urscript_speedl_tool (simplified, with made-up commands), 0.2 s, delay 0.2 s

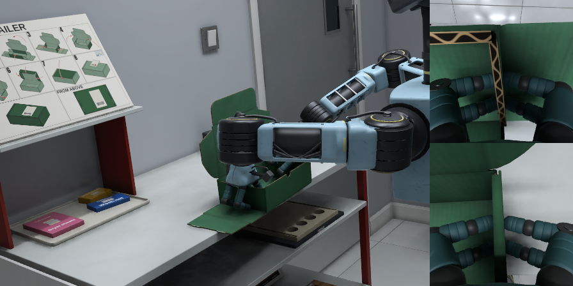R 134 533 1655, -47 78 41, 64 -1 77, 6, tips 19 -13 107, 19 10 104, -19 10 105, -19 -12 106. L 15 565 1452, -7 100 5, -64 -1 -77, 0, tips 18 7 108, 19 -6 106, -19 -6 107, -19 7 109. Base. Camera 1412, -3 25 97, 99 11 0

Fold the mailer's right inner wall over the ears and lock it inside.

right: speedl(in_tool([0.021, -0.004, -0.014, 0.03, -0.24, -0.09]), a=5)
right: rq_move(248)
right: set_thumb([0.000, 0.000, 0.000])
right: set_index([0.000, 0.000, 0.000])
right: set_middle([0.000, -0.005, -0.004])
right: set_ring([0.000, 0.000, 0.000])
left: speedl(in_tool([-0.009, -0.003, -0.087, 0.00, 0.00, 0.00]), a=5)
left: rq_move(251)
left: set_thumb([0.000, 0.003, 0.001])
left: set_index([0.000, 0.000, -0.002])
left: set_middle([0.000, 0.000, -0.002])
left: set_ring([0.000, -0.001, -0.002])
set_base([0.000, 0.000, 0.00])
